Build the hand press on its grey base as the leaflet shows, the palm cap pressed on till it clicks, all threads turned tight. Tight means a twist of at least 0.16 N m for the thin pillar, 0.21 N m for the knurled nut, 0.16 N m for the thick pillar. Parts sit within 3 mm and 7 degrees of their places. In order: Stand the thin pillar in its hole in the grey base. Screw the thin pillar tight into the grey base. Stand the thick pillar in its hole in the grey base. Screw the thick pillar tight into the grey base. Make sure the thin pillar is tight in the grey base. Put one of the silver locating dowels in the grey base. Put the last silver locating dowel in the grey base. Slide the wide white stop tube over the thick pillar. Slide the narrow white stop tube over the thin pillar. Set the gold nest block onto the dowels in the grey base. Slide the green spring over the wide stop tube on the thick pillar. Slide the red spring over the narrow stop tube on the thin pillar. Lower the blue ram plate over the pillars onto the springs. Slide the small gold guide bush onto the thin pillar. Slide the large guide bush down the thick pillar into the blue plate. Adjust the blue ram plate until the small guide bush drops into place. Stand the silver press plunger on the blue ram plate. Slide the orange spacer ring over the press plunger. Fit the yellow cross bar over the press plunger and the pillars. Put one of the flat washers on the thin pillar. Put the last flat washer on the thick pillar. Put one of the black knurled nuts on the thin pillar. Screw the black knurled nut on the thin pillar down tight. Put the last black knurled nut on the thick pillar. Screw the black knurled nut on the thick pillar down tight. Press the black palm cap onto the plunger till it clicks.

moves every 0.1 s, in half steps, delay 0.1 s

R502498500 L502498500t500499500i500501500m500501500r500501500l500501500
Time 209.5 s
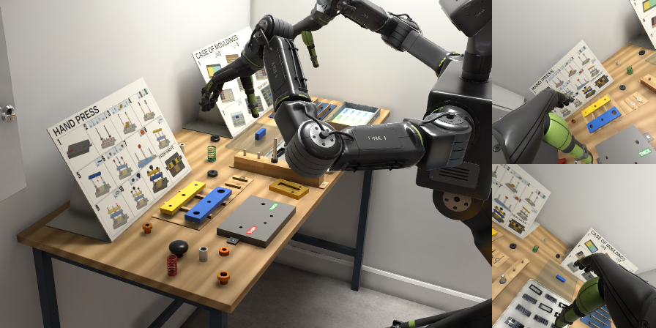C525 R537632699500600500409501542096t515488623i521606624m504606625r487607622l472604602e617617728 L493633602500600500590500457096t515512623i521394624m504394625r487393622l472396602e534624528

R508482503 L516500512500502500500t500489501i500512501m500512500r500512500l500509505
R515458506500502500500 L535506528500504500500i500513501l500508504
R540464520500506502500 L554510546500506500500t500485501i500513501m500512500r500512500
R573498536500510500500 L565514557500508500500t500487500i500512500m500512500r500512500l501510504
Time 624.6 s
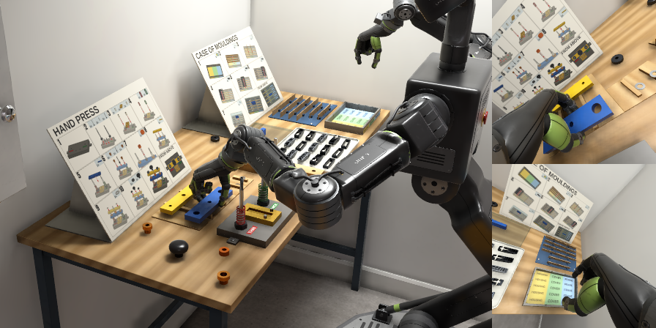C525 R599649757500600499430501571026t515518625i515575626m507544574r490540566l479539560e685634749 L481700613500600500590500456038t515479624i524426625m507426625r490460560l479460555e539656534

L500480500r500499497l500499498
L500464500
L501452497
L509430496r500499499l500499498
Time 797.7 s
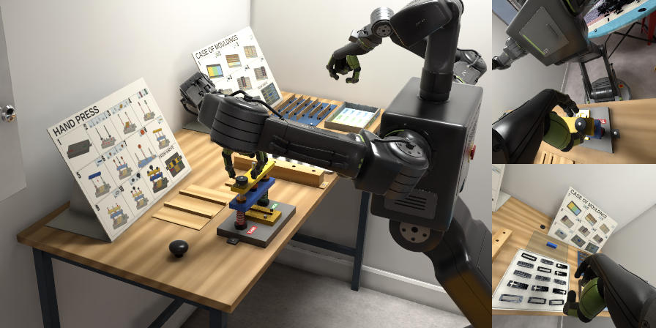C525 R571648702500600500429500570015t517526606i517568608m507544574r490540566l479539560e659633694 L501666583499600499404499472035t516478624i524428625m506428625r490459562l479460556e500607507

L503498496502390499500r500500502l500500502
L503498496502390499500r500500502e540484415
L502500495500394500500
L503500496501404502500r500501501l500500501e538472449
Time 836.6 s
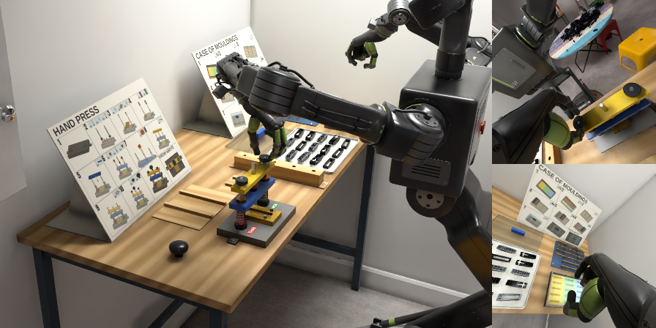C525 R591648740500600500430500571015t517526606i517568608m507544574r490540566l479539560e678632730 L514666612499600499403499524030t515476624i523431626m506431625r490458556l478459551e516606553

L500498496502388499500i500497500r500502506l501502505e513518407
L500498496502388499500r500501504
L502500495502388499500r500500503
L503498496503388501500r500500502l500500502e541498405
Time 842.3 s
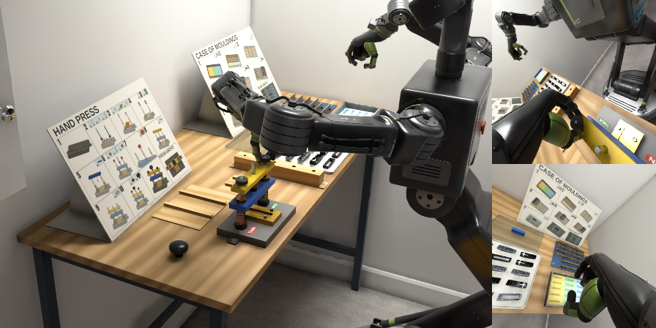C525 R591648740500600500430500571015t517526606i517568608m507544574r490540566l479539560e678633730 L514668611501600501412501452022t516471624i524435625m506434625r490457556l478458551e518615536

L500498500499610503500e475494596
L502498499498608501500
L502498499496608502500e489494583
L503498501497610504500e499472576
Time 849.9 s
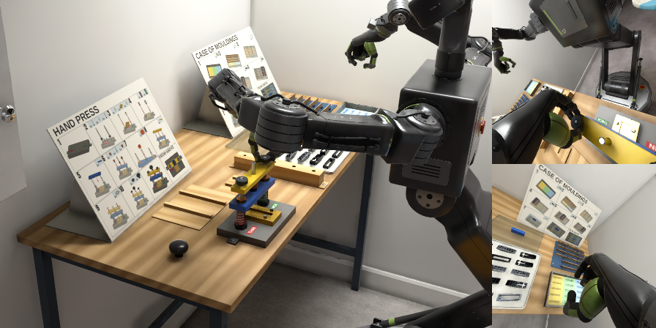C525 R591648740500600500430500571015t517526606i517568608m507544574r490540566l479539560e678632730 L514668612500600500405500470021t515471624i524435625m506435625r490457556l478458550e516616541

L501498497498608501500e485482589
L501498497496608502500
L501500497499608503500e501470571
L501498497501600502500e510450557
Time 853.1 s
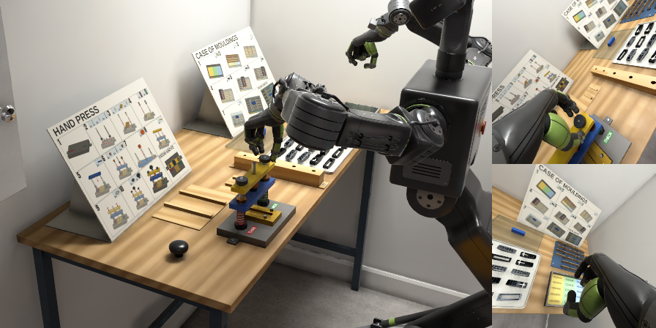C525 R591648740500600500430500571015t517526606i517568608m507544574r490540566l479539560e678633730 L515665611500600500575500434035t515479625i524428625m506428625r490460566l478461560e531602519

L500498500499402498500
L498498501499394498500e477436619
L500502500500390500500
L500510500500388500500e484466625
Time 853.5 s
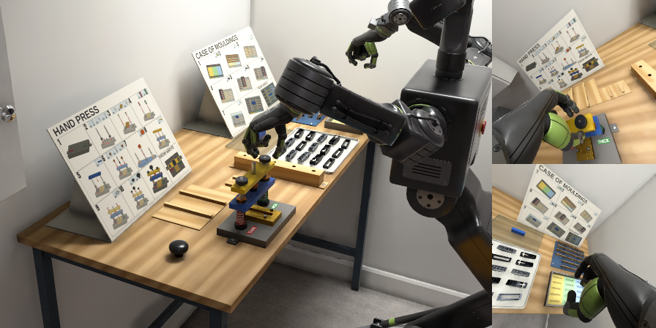C525 R591648740500600500430500571015t517526606i517568608m507544574r490540566l479539560e678632730 L515665611500600501600500500035t515479625i524428625m506428625r490460566l478461560e526590542

L499518498499396498500e486486606
L499514498499432498500
L501506497
hold
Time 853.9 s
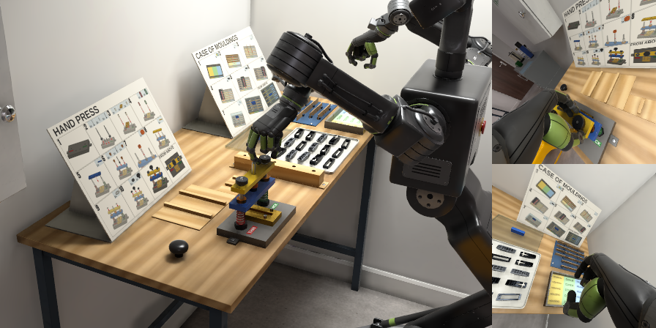C525 R591648740500600500430500571015t517526606i517568608m507544574r490540566l479539560e678632730 L514668611500600500582500557035t515479625i524428625m506428625r490460566l478461560e524589557

hold
hold
hold
hold
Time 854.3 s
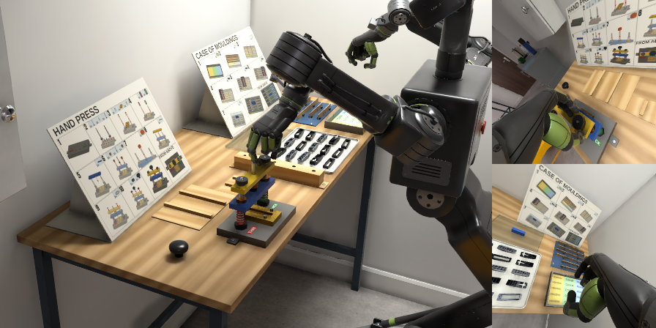C525 R591648740500600500430500571015t517526606i517568608m507544574r490540566l479539560e678632730 L515668611500600500582500557035t515479625i524428625m506428625r490460566l478461560e524589557

hold
L500500500t500494500i500505500m501505500
L499500503500502500500
L499500503500504500500t500494500i500505500m500505500
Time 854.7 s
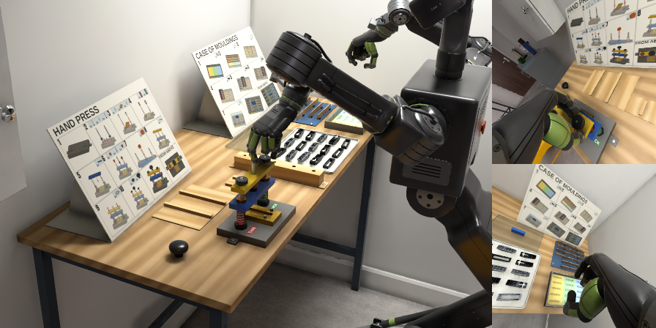C525 R591648740500600500430500571015t517526606i517568608m507544574r490540566l479539560e678632730 L515668612500600500582500557028t515475625i524432625m507431625r490460566l478461560e524589557

L500498500500508500500t500494500i500505500m500505500
L501498497500514500500t500500499i500505500m500505500
L501498497500526500500t500495498i499502499m500502499
L501500497500558500500t501486496i499505498m500505497r500500498l501499498
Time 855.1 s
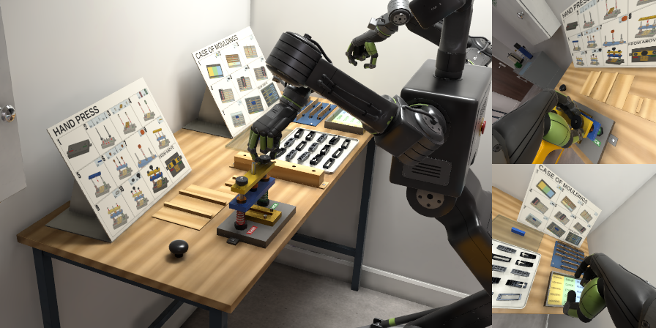C525 R591648740500600500430500571015t517526606i517568608m507544574r490540566l479539560e678632730 L514668612500600500588500547025t515474624i524434626m507434626r490460566l478461560e524589555

L501500497500590500500t502477493i498509497m499509496r500500497e508514414
L501498497500604500500t502476493i499511497m499510496l501500497
L501498497500606500500r500500497l501500497
L499498498500602500500t501478493m500510496r500500497e524550387
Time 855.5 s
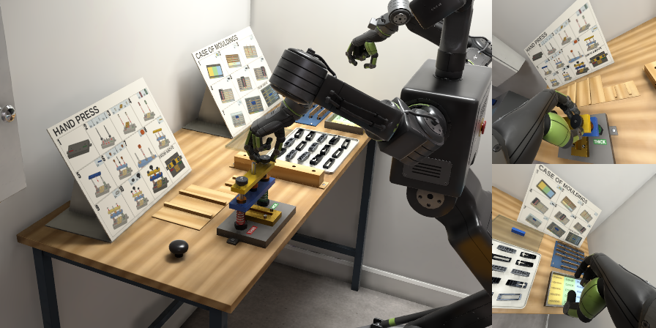C525 R591648740500600500430500571015t517526606i517568608m507544574r490540566l479539560e678632730 L515669612501600500597499478022t516471624i524434625m505434625r490460563l479461557e526595534

L499498498500596500500t501479493r500500497l500500498
L499498498500588500500r500500497l500500498e521564419
L499498498502580499500
L499498498502574499500r500499497l500499498
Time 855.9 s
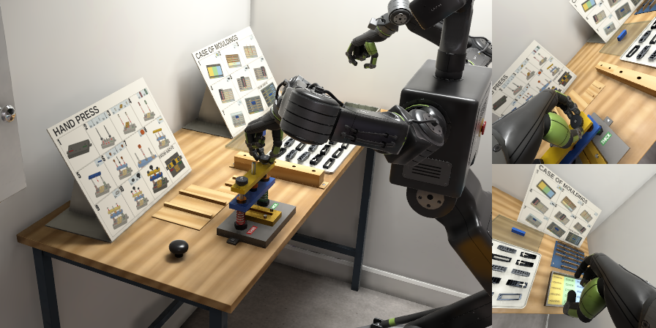C525 R591648740500600500430500571015t517526606i517568608m507544574r490540566l479539560e678633730 L515668612501600499564499423021t515471624i524434625m506434625r490460560l479460554e531607517

L499498498501570502500
L500498500501566502500
L500498500500566500500r499499498l500499498
L500498500500568500500e488512508
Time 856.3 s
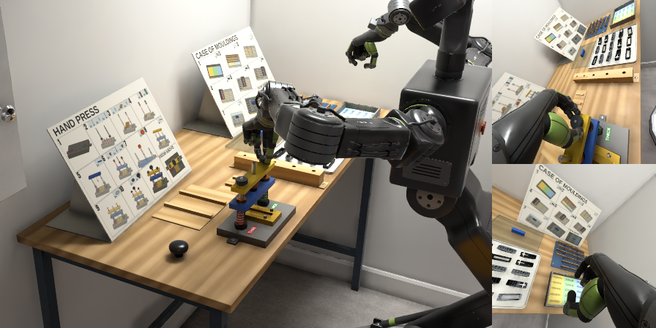C525 R591648740500600500430500571015t517526606i517568608m507544574r490540566l479539560e678633730 L515668611501600500519500402021t515471624i524435625m506434625r490459557l479459552e531612514

L500498500500572500500
L500498500500580500500r500498499l500499499
L502498499500588500500e467512542
L502498499502598499500
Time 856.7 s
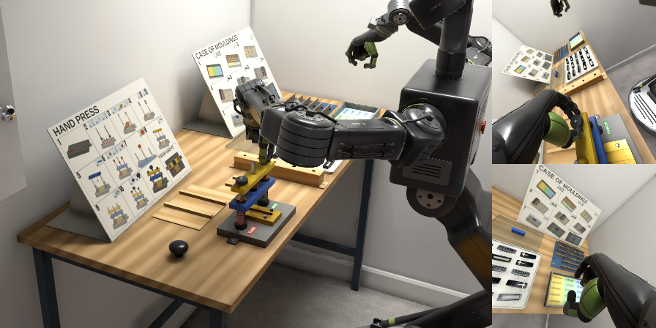C525 R591648740500600500430500571015t517526606i517568608m507544574r490540566l479539560e678632730 L514669611500600499463499407021t515471624i524434625m506434625r490457556l478458551e526615520

L502498499502606499500e458504573
L502498499501608502500
L502498499501604502500
L502498499500580500500e475496569
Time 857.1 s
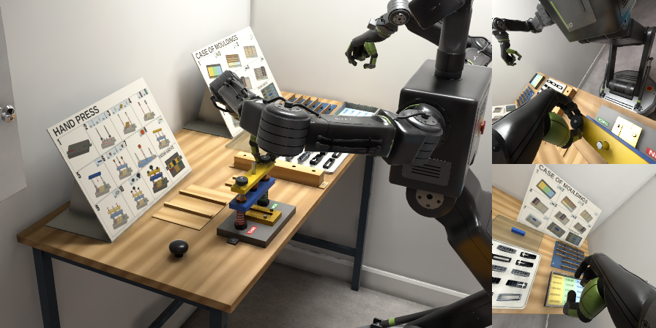C525 R591648740500600500430500571015t517526606i517568608m507544574r490540566l479539560e678632730 L514669612500600501409500459021t515471624i524435625m506434625r490457556l478458551e517617536

L504498498498552501500
L504498498498540501500
L504498498498536501500
L504498498499536503500
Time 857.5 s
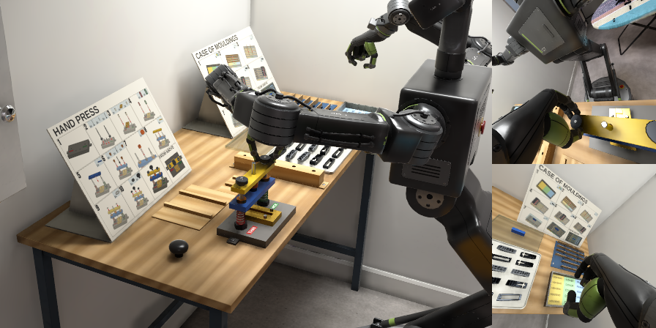C525 R591648740500600500430500571015t517526606i517568608m507544574r490540566l479539560e678632730 L514669612501600500400501492021t515471624i524435625m506435625r490457556l478458551e515616545

L503498496499540503500e495492531
L503498496499566503500e494484552
L502498499499592503500e494484567
L502498499498606501500e501468572
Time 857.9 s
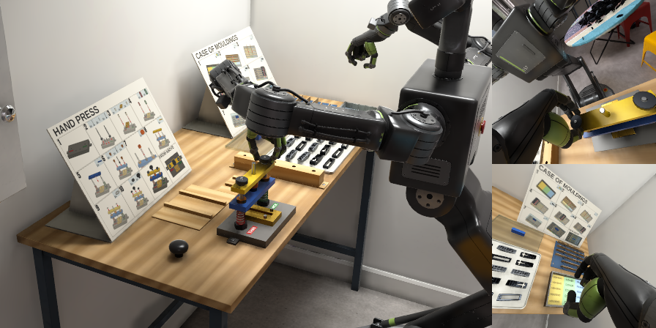C525 R591648740500600500430500571015t517526606i517568608m507544574r490540566l479539560e678632730 L514669612501600501408500538021t515471624i524435625m506435625r490457556l478458551e514614554

L501498497498602501500e508460558
L503498496499564503500
L503498496499524503500t500478493i497511497
L500498496
